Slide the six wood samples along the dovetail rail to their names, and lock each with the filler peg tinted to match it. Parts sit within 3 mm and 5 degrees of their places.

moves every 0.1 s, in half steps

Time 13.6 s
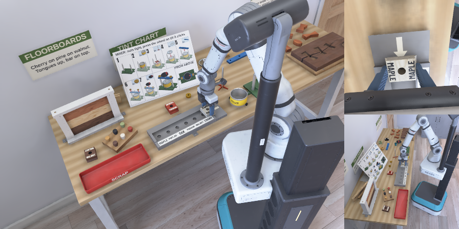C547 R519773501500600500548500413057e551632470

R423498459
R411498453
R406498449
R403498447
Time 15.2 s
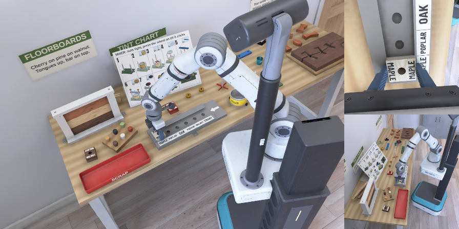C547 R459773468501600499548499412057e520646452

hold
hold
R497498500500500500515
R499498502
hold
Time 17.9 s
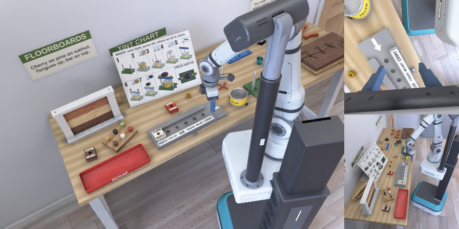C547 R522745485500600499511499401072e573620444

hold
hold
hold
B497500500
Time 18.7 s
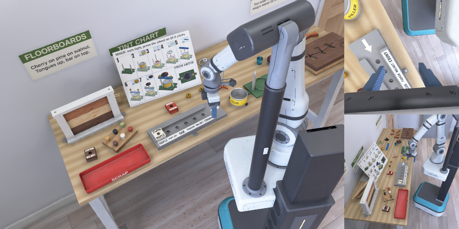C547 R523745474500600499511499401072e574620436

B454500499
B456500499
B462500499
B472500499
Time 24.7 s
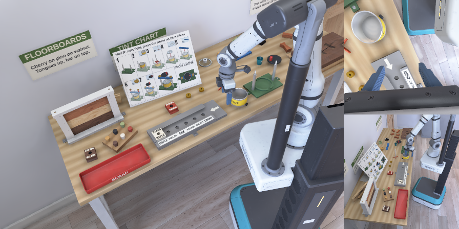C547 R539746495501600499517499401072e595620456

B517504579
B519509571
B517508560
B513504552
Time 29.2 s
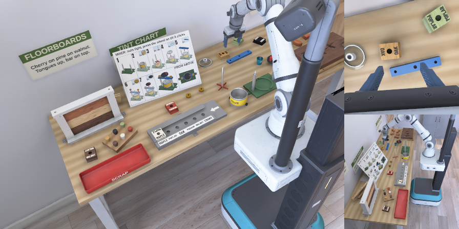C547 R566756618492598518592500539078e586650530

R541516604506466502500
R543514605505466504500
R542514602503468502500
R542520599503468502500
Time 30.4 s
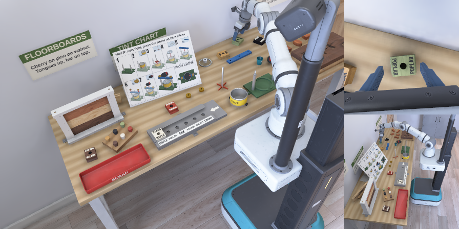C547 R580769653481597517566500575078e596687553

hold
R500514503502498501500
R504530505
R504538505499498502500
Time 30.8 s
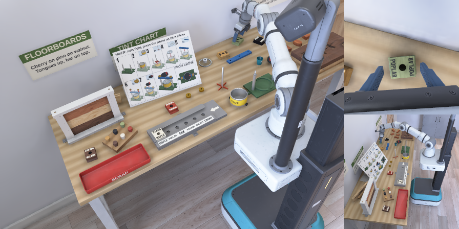C547 R580773654480597517566500576078e596689554

R500534503499498502460
R500522500500500500460
R501510498500500500460
R500502500502500501460
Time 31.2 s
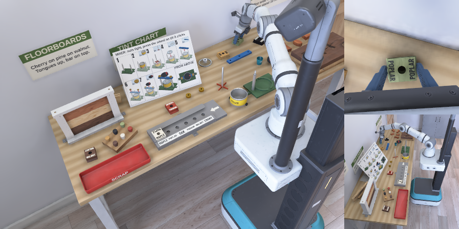C547 R580777654480597517565500576058e596693555

R500500500502500501460
R500500500500500500490
R500500500498500499490
R500500500500500500490
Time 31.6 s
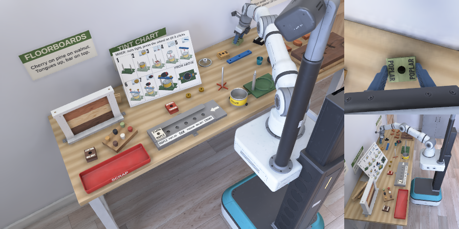C547 R580777654480597517565500576057e596693555

hold
hold
hold
R501468498
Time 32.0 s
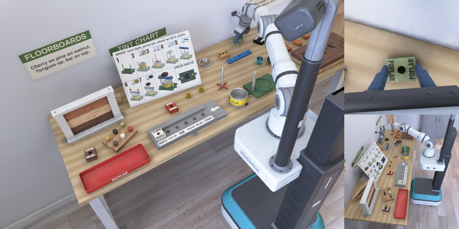C547 R580776654480596517565501576057e596693555

R499434494500502500500
R492412474501514498500
R481418447500526500500
R471430425500534500500
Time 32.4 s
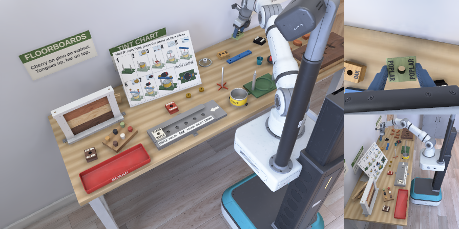C547 R577760647482596520574500567057e595677549

R467446409498536499500
R465462401498536499500
R463472397498534499500
R462476396499534502500
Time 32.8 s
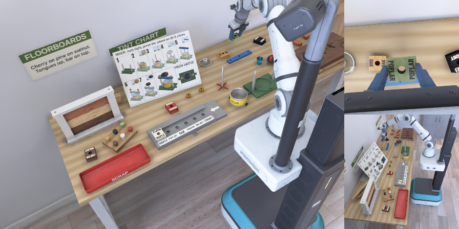C547 R571753630487596523587500549057e590654534

R463476397499536502500
R463474397498536499500
R463472397498536499500
R462470399500534500500
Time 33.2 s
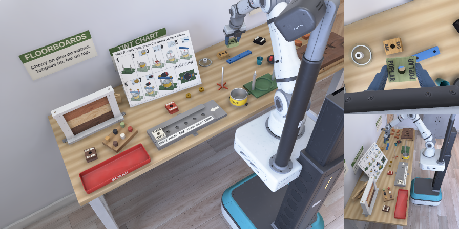C547 R563747606494596526597500523057e586639518

R464466400499536502500
R465462401497536500500
R467458402497536500500
R466454404500536500500
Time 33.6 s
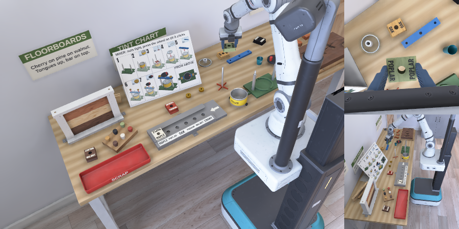C547 R556739586501597526600500498057e584630502

R466452404500536500500
R466454404498536499500
R464458403497536500500
R464468400499536502500
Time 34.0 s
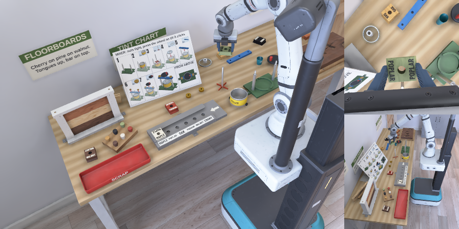C547 R548730566507597525596500473057e585623486

R463480397499536502500
R462500396499536502500
R463516397499536502500
R464534400500536500500
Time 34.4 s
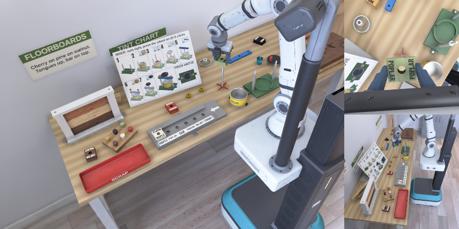C547 R541731544513596523586501449057e586621476

R467546402498536499500
R468560408497536500500
R470566412499536502500
R470570415499536502500
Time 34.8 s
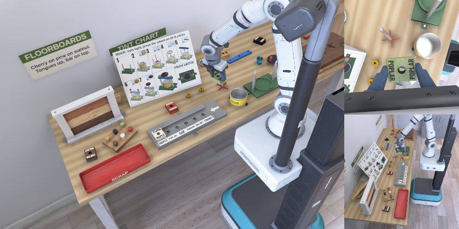C547 R535743525519596519571500429057e580622474

R470572415499536502500
R471572420499536502500
R475570428499532502500
R481564447499524502500
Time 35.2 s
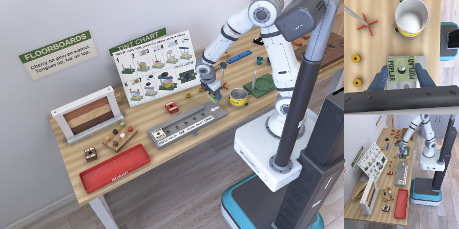C547 R530758510522596514552500415057e567626476

R489554467499514502500
R495532486499506502500
hold
hold
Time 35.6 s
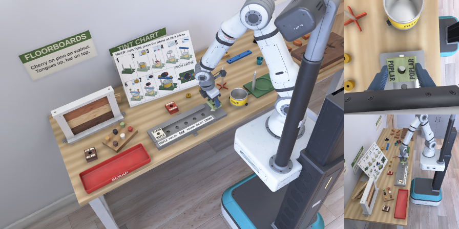C547 R529763507522597512549500413057e561628477

hold
R500516500
R501534498
R500540497
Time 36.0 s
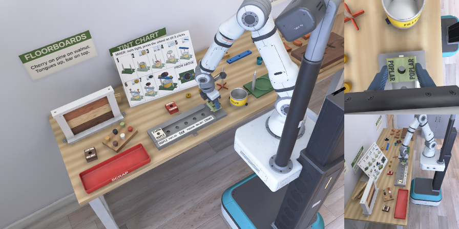C547 R529768507522597512549500413057e559630479

R498534499
R497524498
R492514497
R487506493
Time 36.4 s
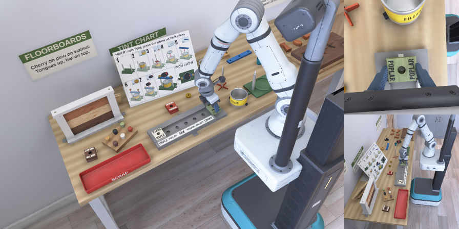C547 R528772506522597512549500413057e554633481

R484502491
R483500490
R479498488
R470498483
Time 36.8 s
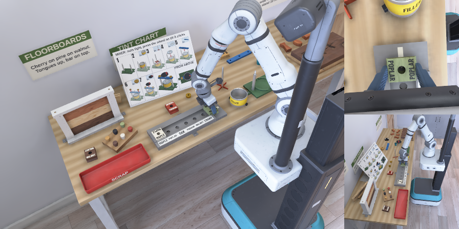C547 R524772504522597512549500413057e552634479

R459500478
R443500469
R428500460
R415500451
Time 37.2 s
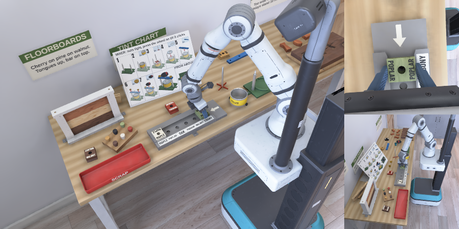C547 R511772497523597513549500413057e546636476

R409500449
R405498447
R405498447
R405500447
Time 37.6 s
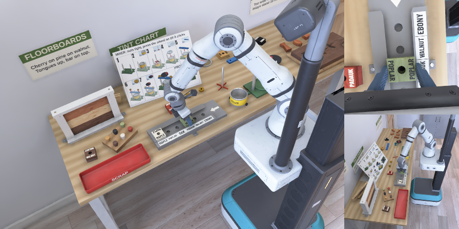C547 R494772488523597512549500413057e537642470

R407500448
R416498452
R426498459
R445498467
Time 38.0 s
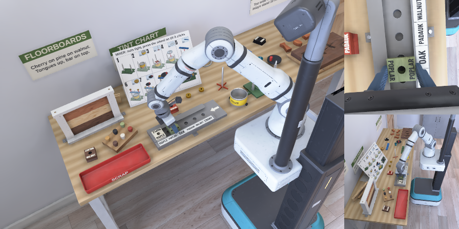C547 R475772477523597513549500413057e529649465

R459500475
R473498483
R483498490
R492498494
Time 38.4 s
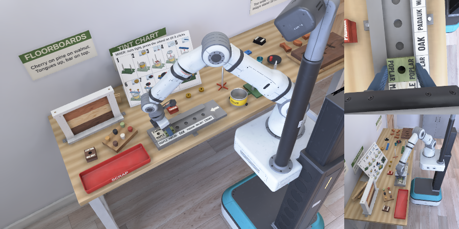C547 R470772474523597513549500413057e525653463

R495498496
hold
hold
R497498498500500500515
R500500500
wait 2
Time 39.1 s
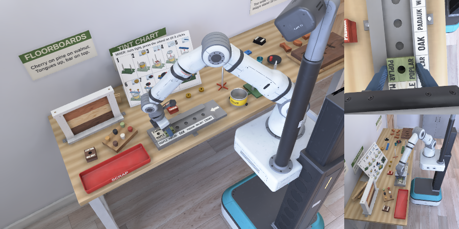C547 R470772474523596513549500413062e525653463

hold
hold
hold
hold
R504468508500498500506
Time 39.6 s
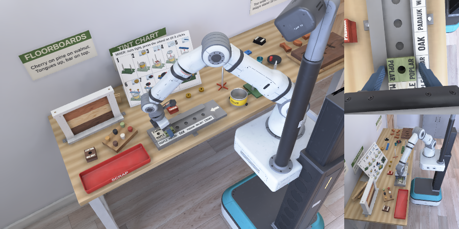C547 R471772474523596513549500413072e525653463

R512440518499492502500
R529428545498484503500
R543440570498478503500
R549452589498476503500
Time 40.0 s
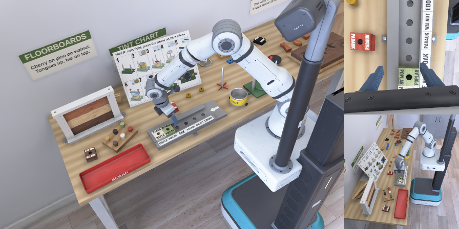C547 R477759485519597514559500419078e535644466

R554462593498474503500
R555468594498474503500
R557470595497474500500
R557472595497474500500
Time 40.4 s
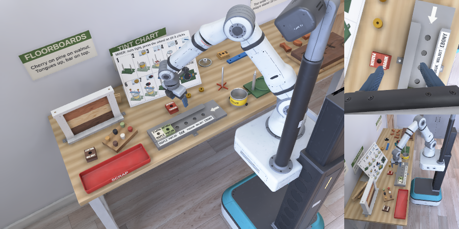C547 R488753505514598515573499431078e546636474

R557474595498474503500
R555476594498474503500
R555476594496474502500
R555476594497474500500
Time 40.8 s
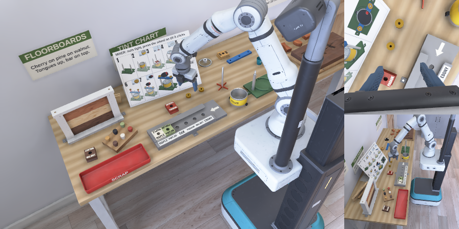C547 R499748524509599514584500446078e556631481

R558474594497474500500
R561474593497474500500
R561474593496474502500
R562476592496474502500
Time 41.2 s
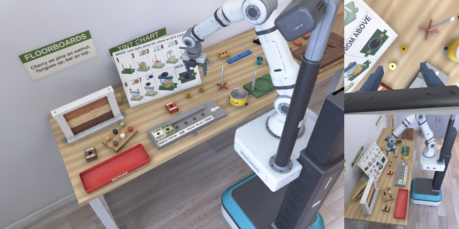C547 R511742543505599513593500462078e565629487

R564478588497474500500
R570482585497474500500
R574488583496474499500
R568502586496474499500
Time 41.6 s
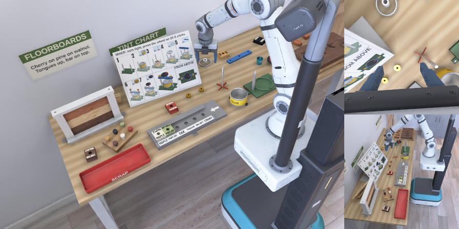C547 R526739561502599510598500480078e572629493

R559516592496474499500
R551528596496474499500
R549532597496474499500
R546536597497474500500
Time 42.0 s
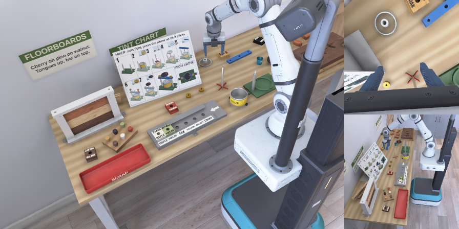C547 R536745581501600507600499499078e574635506

R543536598497474500500
R541538596496474499500
R541540596496474499500
R540542595496474499500
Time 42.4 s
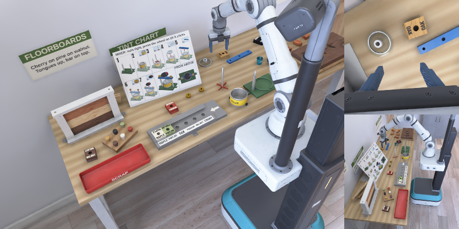C547 R544752598500600504599500515078e575646522

R540544595497474498500
R538548591497474498500
R535554582498476499500
R523556554498480499500
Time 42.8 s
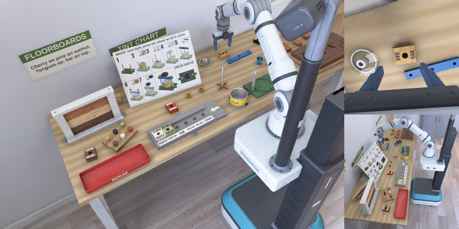C547 R552764618500600501594500534078e576661537

R510552524498486499500
R502532504500492500500
R500512500
hold
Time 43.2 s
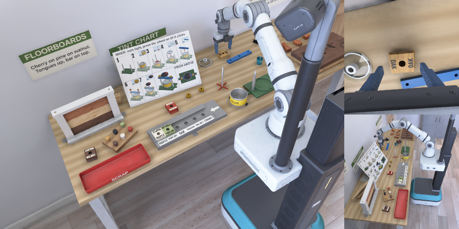C547 R553769620500600500592500539078e576667541

R498498499500500500500
hold
hold
R502514501
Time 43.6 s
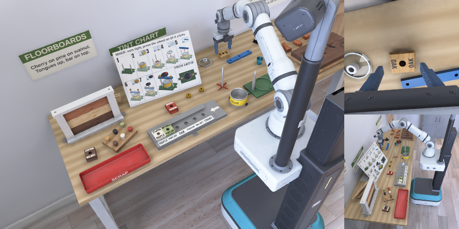C547 R553769620500600500592500539078e576667541

R504530505
R504538505
R500534503500500500460
R498520499500500500460
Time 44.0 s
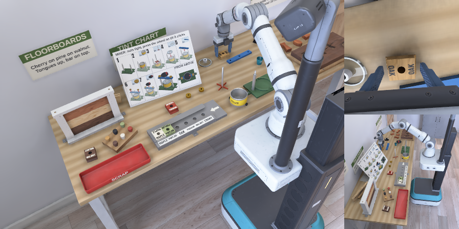C547 R553776621500600500592500539073e576671543

R498510499500500500460
R500502500500500500460
R501500498500500500460
R501500498500500500490
R501500498500500500490
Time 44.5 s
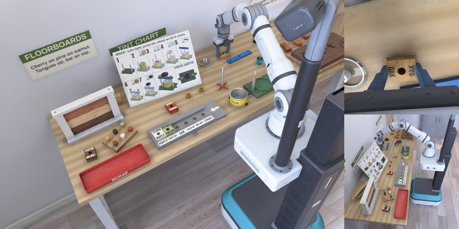C547 R553777620500600500592500539057e576672543

R500500500500500500490
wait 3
R500466500
R501432496500504500500
R496406475502514501500
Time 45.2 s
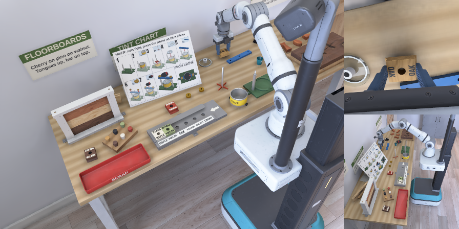C547 R553773621500600500592500539057e576668541

R491406451500526500500
R484412429500532500500
R482422416500534500500
R481432407500532500500
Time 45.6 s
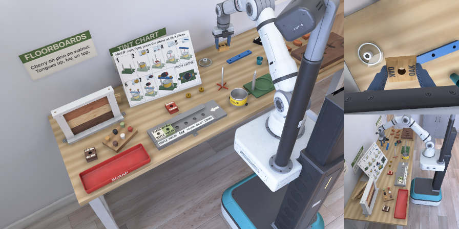C547 R550753608500600501598500519057e577651529

R480438402500532500500
R478446400497534500500
R479448399497534500500
R478450398499534502500
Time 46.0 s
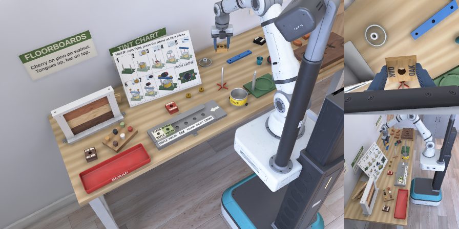C547 R546742587500600500600500495057e578637512

R479452396500534500500
R480456394500534500500
R480460392498532499500
R481468390497532500500
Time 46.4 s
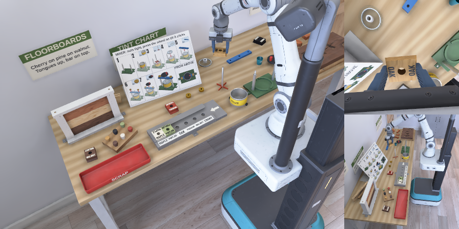C547 R542733566500600501596500471057e581627495

R482478388499534502500
R482496388499534502500
R482514388500534500500
R478534393498534499500
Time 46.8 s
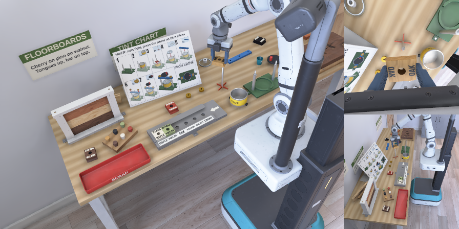C547 R538731543500600501586500449057e585622480

R478550400499532502500
R475562408499532502500
R474570412499534502500
R474576417500534500500
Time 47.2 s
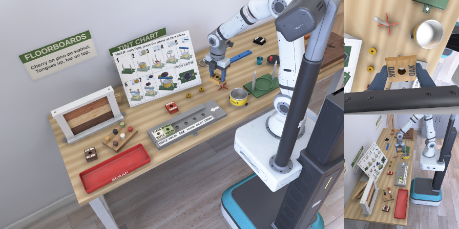C547 R534743523500600501572500431057e583621475

R476582424500534500500
R479586433499532502500
R482588443499532502500
R489578465499524502500
